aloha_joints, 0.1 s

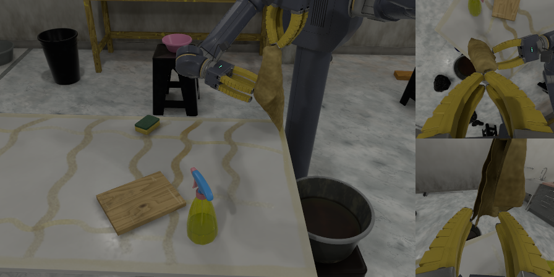R joints 48 11 -34 86 129 -85 -30, 604 97 348, -17 97 -18, 98 17 0, 51. L joints 109 34 -83 92 150 -124 102, 600 160 509, 5 -9 -99, -5 -99 9, 0. Camera 1504 650 902, -63 -52 -57, -64 77 0
[1.896, 0.586, -1.454, 1.608, 2.616, -2.167, 1.787, 0.00, 0.845, 0.200, -0.597, 1.493, 2.243, -1.485, -0.518, 0.46]

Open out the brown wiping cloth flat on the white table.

[1.896, 0.586, -1.454, 1.608, 2.616, -2.167, 1.787, 0.00, 0.838, 0.186, -0.604, 1.502, 2.220, -1.469, -0.516, 0.46]
